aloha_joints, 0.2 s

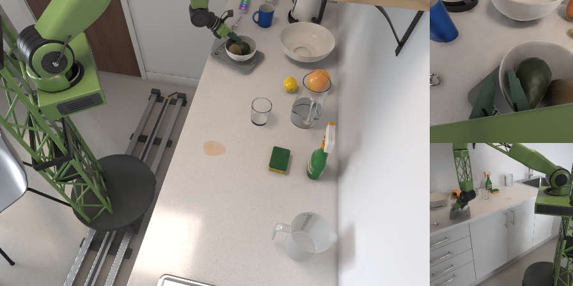R joints -16 57 125 -149 52 -15, 845 122 63, 74 -21 -64, -10 -97 21, 26. Torso joints 868. Base. Camera 258 -980 1001, 21 52 -83, 92 -39 -1
[-0.277, 0.987, 2.189, -2.599, 0.900, -0.256, 0.25, 0.868, 0.000, 0.000, 0.000]

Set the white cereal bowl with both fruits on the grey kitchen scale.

[-0.283, 0.963, 2.190, -2.583, 0.881, -0.272, 0.25, 0.868, 0.000, 0.000, 0.000]
